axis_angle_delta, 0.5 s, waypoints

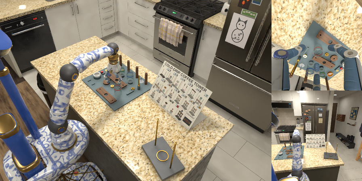R 521 60 205, -1 1 -100, -8 100 1, 71, tips 0 -43 146, 38 22 146, -38 22 146. Base. Camera -107 -896 1163, 48 56 -68, 76 -65 0

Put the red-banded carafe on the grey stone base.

position: 5.0 5.7 -8.0; rotation: -0.02 -0.09 -1.00 6.8; gripper: 7.1; thumb: 0.0 0.0 0.0; index: 0.0 0.0 0.0; middle: 0.0 0.0 0.0
base: 0.0 0.0 0.0
